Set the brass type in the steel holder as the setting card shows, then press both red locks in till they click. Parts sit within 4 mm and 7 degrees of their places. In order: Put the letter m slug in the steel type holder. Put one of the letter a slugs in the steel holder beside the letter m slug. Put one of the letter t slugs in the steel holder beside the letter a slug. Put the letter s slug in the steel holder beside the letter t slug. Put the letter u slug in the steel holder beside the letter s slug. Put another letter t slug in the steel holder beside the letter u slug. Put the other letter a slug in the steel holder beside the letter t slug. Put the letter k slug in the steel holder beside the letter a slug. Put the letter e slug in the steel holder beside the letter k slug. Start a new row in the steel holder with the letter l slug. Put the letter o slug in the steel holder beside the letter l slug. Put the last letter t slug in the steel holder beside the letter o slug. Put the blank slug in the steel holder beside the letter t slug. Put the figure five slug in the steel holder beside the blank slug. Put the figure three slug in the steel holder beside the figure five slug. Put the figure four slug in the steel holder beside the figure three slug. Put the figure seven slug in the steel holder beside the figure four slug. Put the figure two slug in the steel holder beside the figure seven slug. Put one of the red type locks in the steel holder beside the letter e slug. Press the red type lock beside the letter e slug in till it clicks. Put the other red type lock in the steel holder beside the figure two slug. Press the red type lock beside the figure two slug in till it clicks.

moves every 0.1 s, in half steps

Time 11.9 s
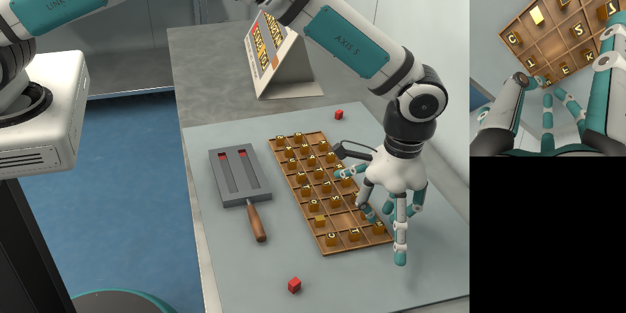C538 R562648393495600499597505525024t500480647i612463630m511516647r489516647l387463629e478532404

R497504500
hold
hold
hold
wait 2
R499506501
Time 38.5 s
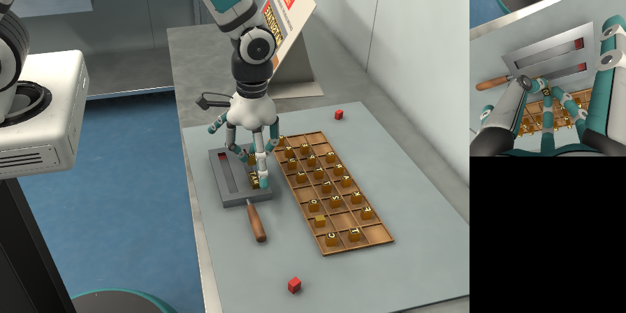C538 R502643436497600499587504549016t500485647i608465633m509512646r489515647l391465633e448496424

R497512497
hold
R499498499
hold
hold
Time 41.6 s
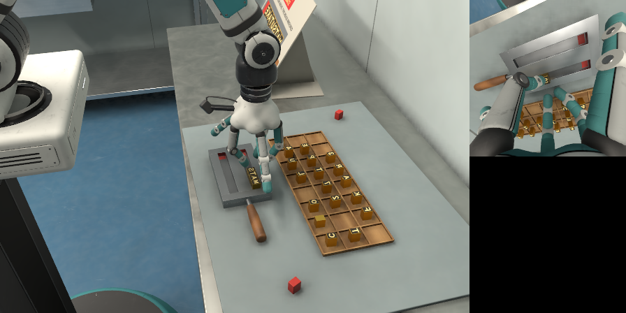C538 R505645436496600498588505548024t500480647i611464631m512516646r488517647l390465632e450498424

R572494523l498499498
R584502529500502500500t500500499l498499498
R582506527500504500500i501500499l496498496
R560512519l498499498
R530518510
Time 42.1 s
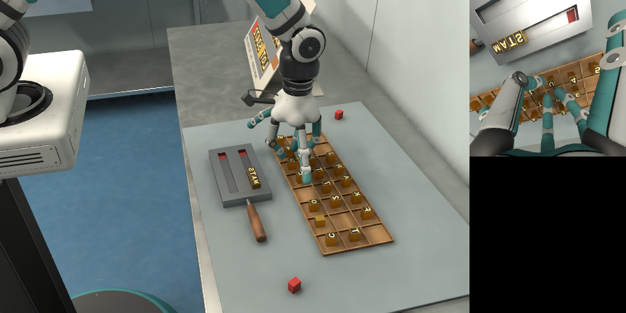C538 R525647442495600497589505546024t500480646i612464629m512516647r488517647l388464630e461508428

R511516503
R503508500
hold
hold
hold
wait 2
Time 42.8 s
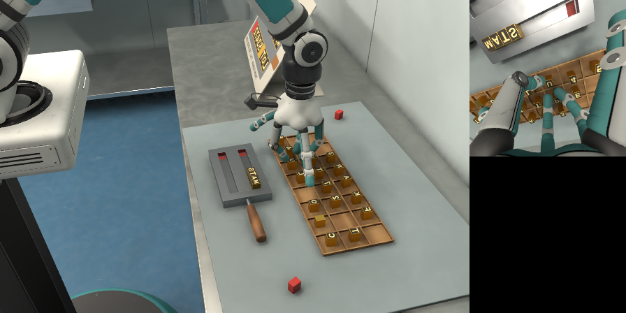C538 R526649443496600498589505546024t500480646i612464629m512516647r488517647l388463630e463510428

R497506503
R496514510
R496520507
R497520500t500501500m499498500r501498500
R499512496t500504500m497495500r503496500
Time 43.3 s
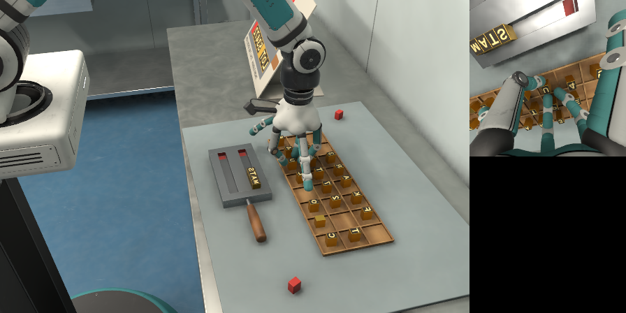C538 R526653444496600498589505546023t500480646i612464629m511515647r489516647l388463630e464512430

R500506497r503495500
R499502499t500504500m496495499r503495499
Rt500501500m498498499
Rt500501499i499500501r501499499
Ri499500502l501500501
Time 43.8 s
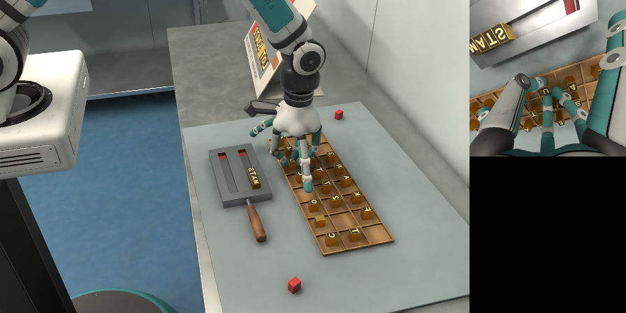C538 R526654444496600498589505546016t500483647i612464629m509511647r490513647l388463630e465513430

R499494499
R499478499i497501503m500500499l502501502
R497460497
R489444494i497501502
R474436492
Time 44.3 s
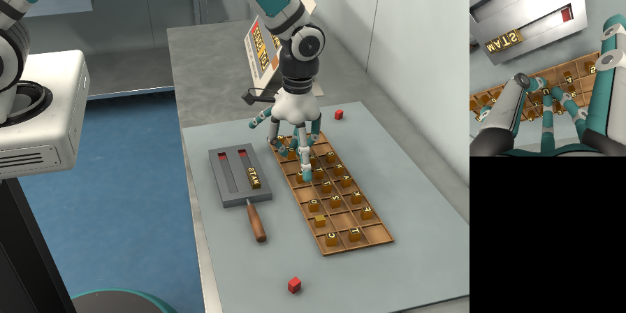C538 R524645444496600498589504546016t500483646i608465633m509511646r491513647l389464631e461508429

R446456487500498500500i499500501
R422484480500496500500m499499500
R411498477500496500500
R415502478
R442512485501498501500
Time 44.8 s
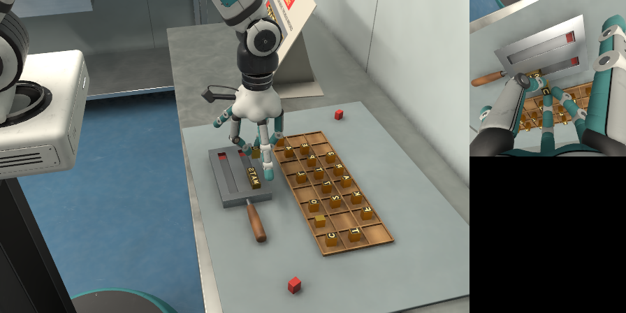C538 R503642439497600498587504549016t500483646i608464633m508511646r491513647l389464631e448497426

R470522490
R489520494
R497510497r500498499
hold
R497498497
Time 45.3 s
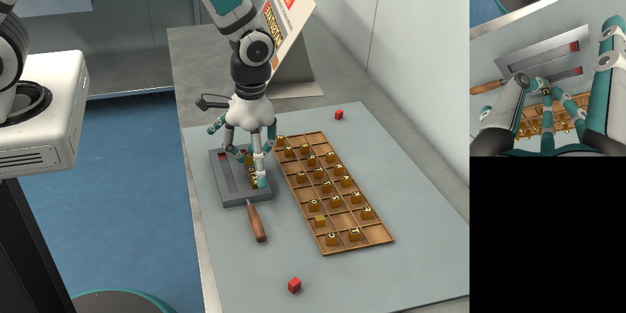C538 R501645439496600498587504549015t500483646i608464633m508511646r490513647l389464631e450498426

Rr501499499
R499498499
hold
hold
hold
R501500499500494500500
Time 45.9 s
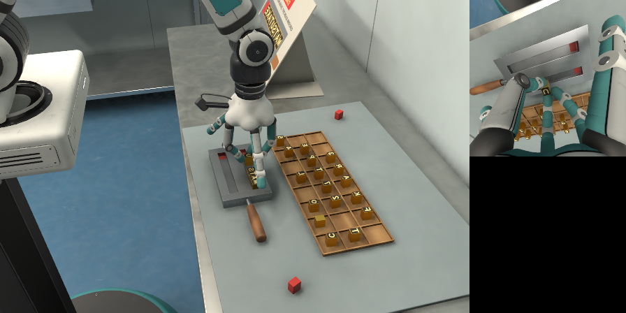C538 R501645439496600498587504549015t500483646i608464633m508511646r490513647l389464631e449498426

R504502499500488500500
R501506499
R500510497
R499512496
R498512493
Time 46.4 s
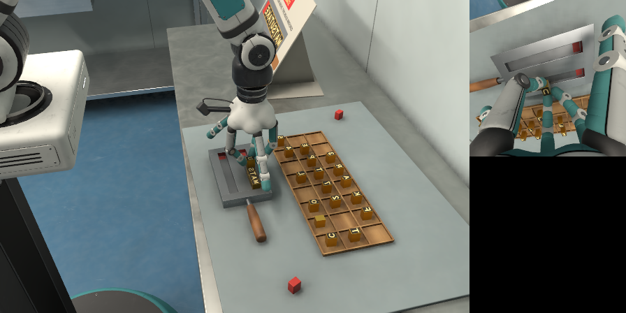C538 R502648439496600498584505554015t500483646i608464633m508511646r490513647l389464631e452499427

R498512493
R499512496
R500512497
R500510497
hold
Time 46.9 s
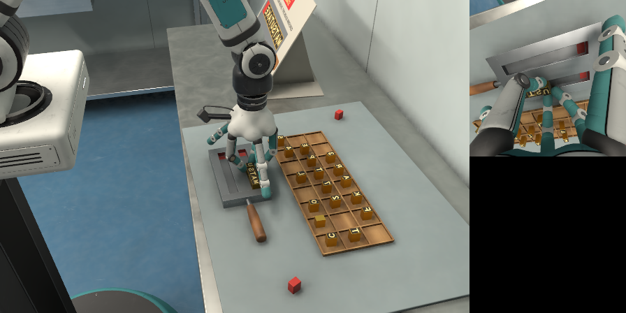C538 R502652438496600498584505553015t500483646i608464633m508511646r490513647l389464631e454501427

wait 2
Rt500501500
R499496499t500499500r499500500
Rm500501500r500501500
Rm501501500r499501500
Rt500499500m501502500r499501500
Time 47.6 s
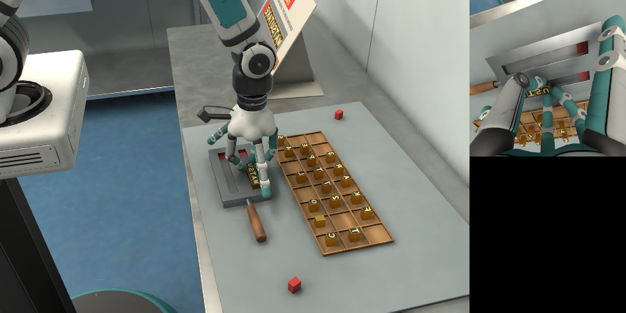C538 R502651438496600498584505553017t500481646i608464633m509511646r490514646l389464631e454501427

Rt500498500m501502500r499502500
Rt500498500m501502500r499502500
Rm501501500
Ri501500499m502502500r499501500l499500499
Rt500501500i503499497m502503500
Ri504499497l498499498
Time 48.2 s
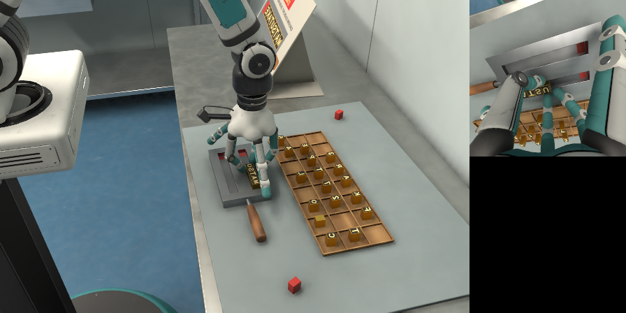C538 R502651438496600498584505553023t500479646i609464633m511514646r489516646l390465632e454501427

hold
Rl497499497
R500496497i501500499
R499480496
R500464497l498499498
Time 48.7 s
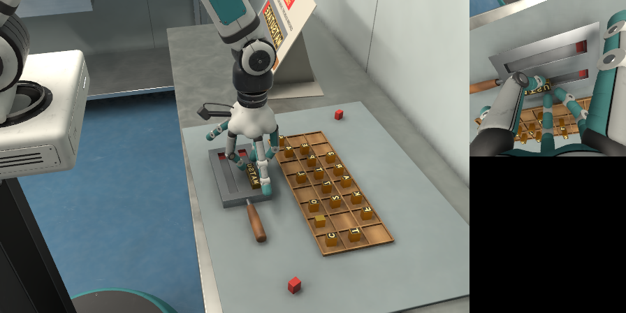C538 R502649438496600498584504553023t500480647i612464630m512516646r488516646l389464631e453500427

R507466498
R521476495
R551488491500504500500
R582496490500506500500
R603500489500508500500
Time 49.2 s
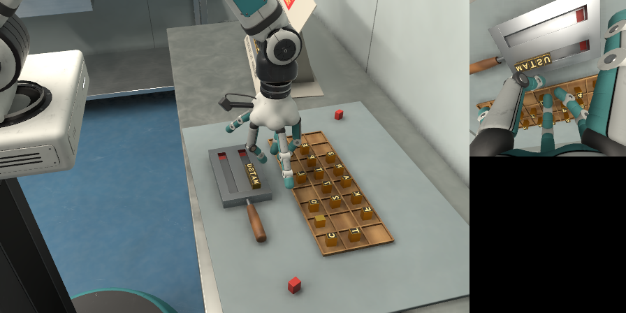C538 R516644437496600498586505551023t500480647i612463629m512516646r488516646l387463629e455501425

R612500486500508500500
R603502486499506499500
R585506488500506497500
R552514492
R525518494501502499500
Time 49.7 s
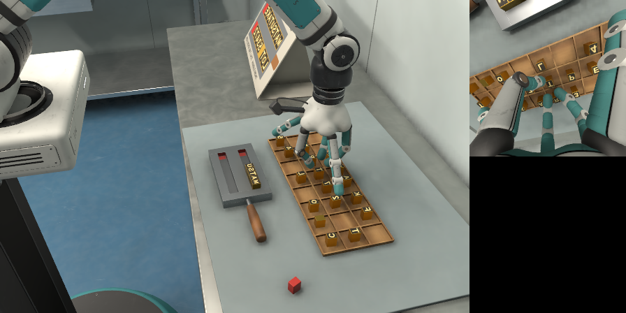C538 R539647434496600498589505546023t500480647i612464629m512516646r488516646l387463629e467514424

R508514497
R501506499
hold
hold
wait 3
R496506504
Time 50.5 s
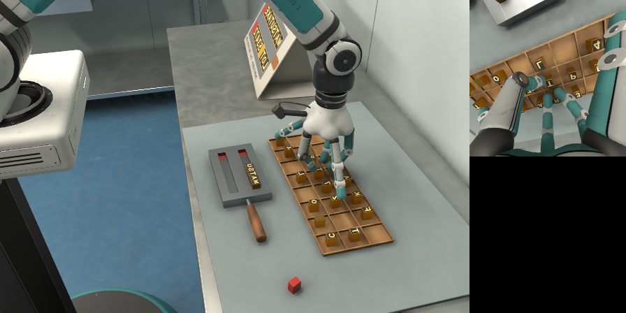C538 R540649434496600498589504546023t500480647i612464629m512516646r488516646l387463629e469516424

R494514511
R496518510
R499518501t500502500m499499500r501499500
R500514497t500505500m497497500r503496500
hold
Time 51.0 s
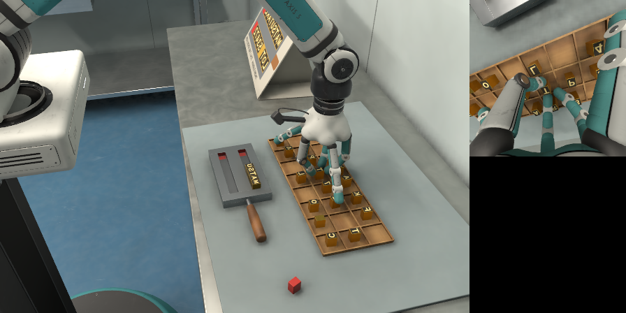C538 R540654436496600498589504546019t500483647i612464629m510515646r490514647l387463629e470519425

R497502497t500505500m497497500r503496500
Rt500500499m498496500r500500499
Rt500500499m498496500r500500499
R499498499t500503499m500499500r501497499
R499494499i498501502m500501499l501501501
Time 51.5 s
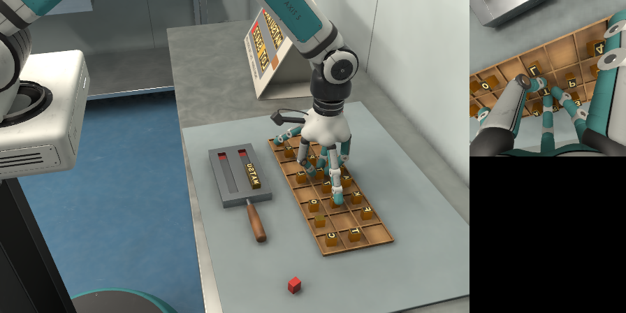C538 R539654436496600498589504546015t500484647i612464629m509511647r490514647l387463629e471519425

R499478499i497501503l502501502
R496460499
R489442500t500502499i497501502r502497498
R475438503
R448458508500498500500
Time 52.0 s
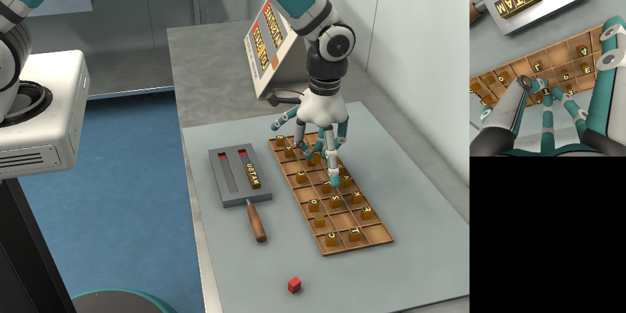C538 R535642436497600498589504546015t500485647i608465633m509512646r490514647l390464632e465511424

R418482512
R396494516499498501500
R386498517499496501500
R391500517
R407502513501498501500
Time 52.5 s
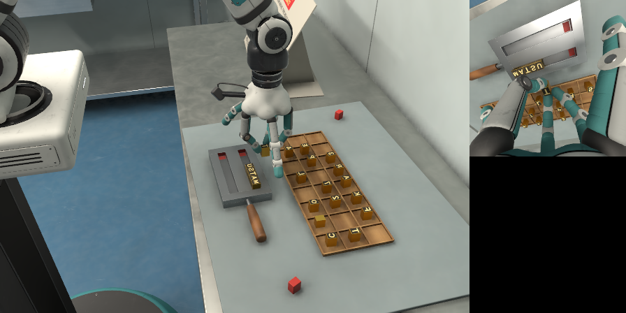C538 R507641441497600497587504548016t500485647i608465633m509512646r490514647l390464632e451498427

R436512508
R465520502
R484518499
R496512499
hold
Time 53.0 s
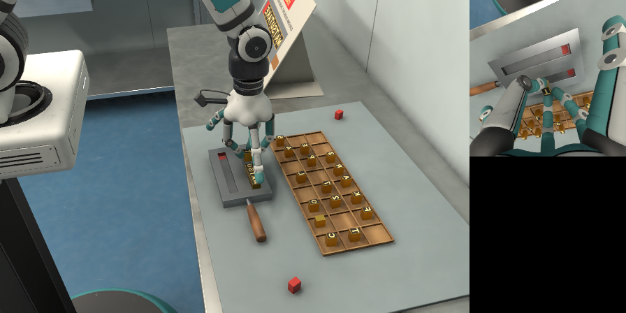C538 R501646443496600498587505549016t500485647i608465633m509512646r490514647l390464632e449498428

hold
hold
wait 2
R499500496500498500500
R499502496
R499506496
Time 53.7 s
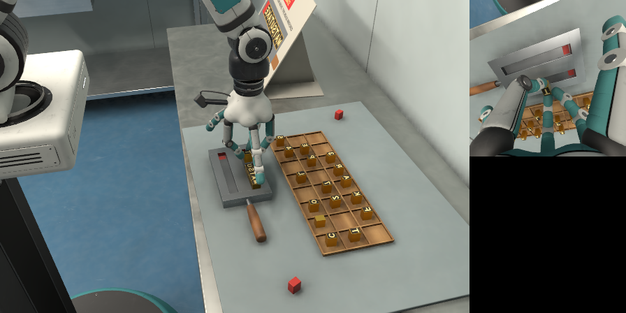C538 R501646442496600498587505550016t500485647i608465633m509512646r490514647l390464632e449498428

R499510496
R500512494
R500512494
R500512494
R499512496
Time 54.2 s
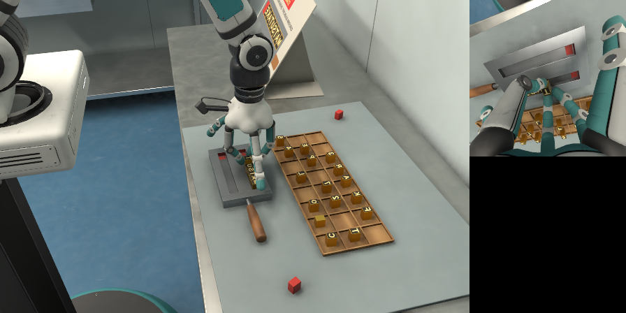C538 R501649442496600498587505549015t500485647i608465633m509512646r490514647l390464632e452500428

R497512497
R497510497
R500504497
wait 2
Rt500501499r501499499
R499498499t500501500r500500501
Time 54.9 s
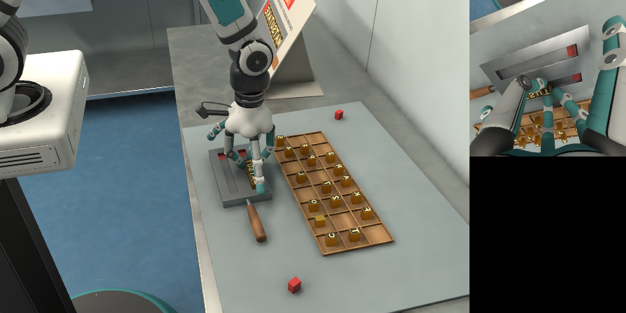C538 R501652441496600498587505549016t500484647i608465633m509512646r491514647l390464632e453501429

Rt500499500m500501500r500501500
Rm501501500r499501500
Rt500499500m501502500
Rt500499500m501502500r499502500
Rt500496500m502503500r497504500
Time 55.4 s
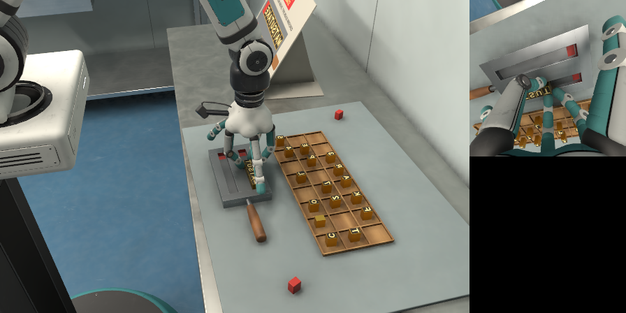C538 R501652442496600498587505549019t500483648i608465633m510514646r490516647l390464632e453501429

Rt500497500m501501500r497503500
Rr498502500
Rt500499499i501499499m501500500r499500500
Rr500499500
hold
Ri501500499
R499496496i503500498m500501501l498499498
R499480496i503499498
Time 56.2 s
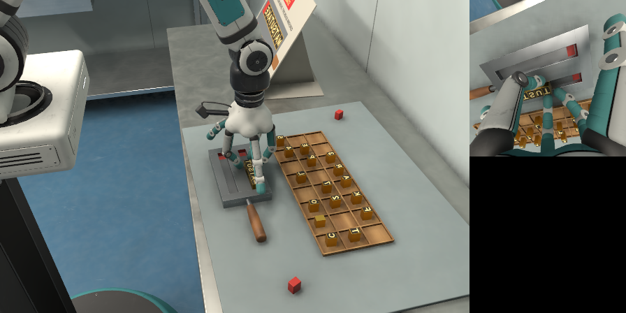C538 R501651441496600498587505550024t500479647i610464631m512515646r488517647l390464632e453501429

R500464497
R506466497500498500500l498499498
R518474493
R548486485
R577496478500498500500i501500499
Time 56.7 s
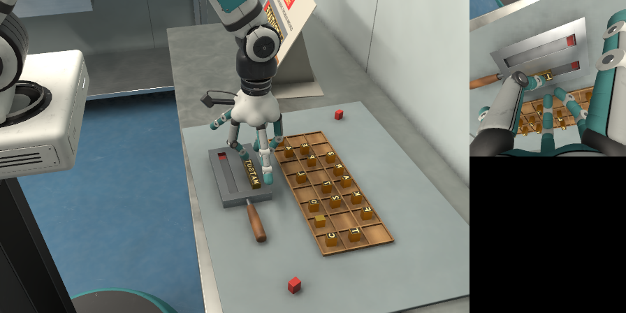C538 R506644440496600498586505550025t500479647i612463630m512516647r488517647l388463630e451499427

R599500470500496500500
R610498467
R614498466500498497500
R614498466500496497500
R606500469
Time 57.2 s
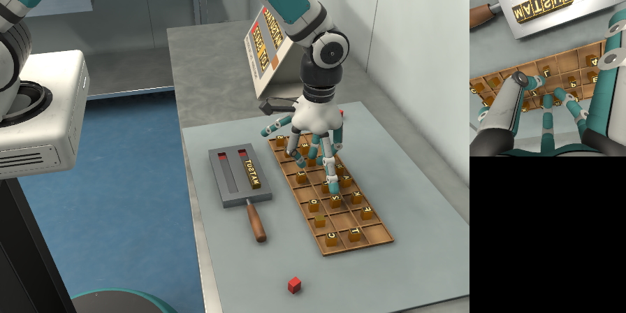C538 R537644431496600498585505553025t500479647i613463629m512516647r488517647l388463630e465512422

R594504472500498500500
R568512479
R539518488500498497500
R517514494
R503508497
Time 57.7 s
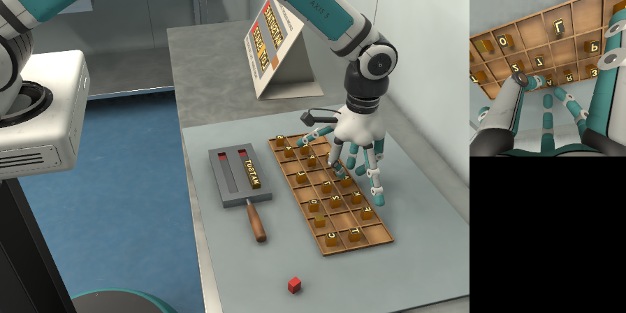C538 R553648427496600498584505555025t500479647i613463629m512516647r488517647l388463630e474524420

hold
hold
hold
hold
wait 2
R497508506500498500500
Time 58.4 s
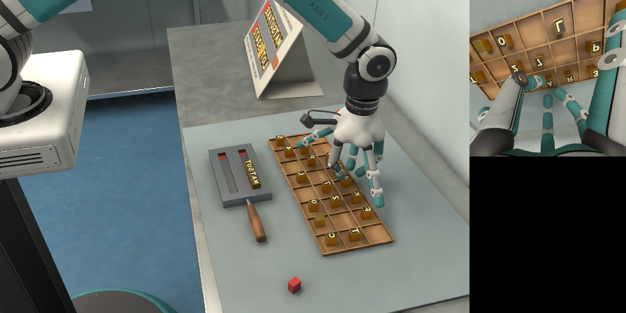C538 R553649427497600498584504555025t500479647i613463629m512516647r488517647l388463630e474524420

R494516511500496500500
R494520509
R497518503t500502500m499498500r501498500
R499512499t500505500m497496500r503496500
R499506499m497496500r503496500
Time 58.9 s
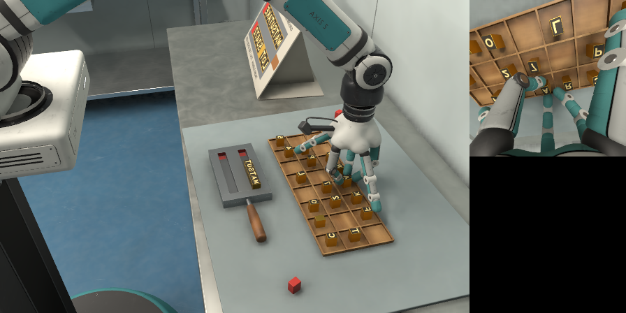C538 R553654428496600497583504556019t500482647i613463629m510514647r489515647l388463630e476527421

Rt500505500m497495500r503496500
Rm497496500
Rt500501499i498501502m499499499r501498499
Ri497501503l501501501
R499496499i496501503m500501499
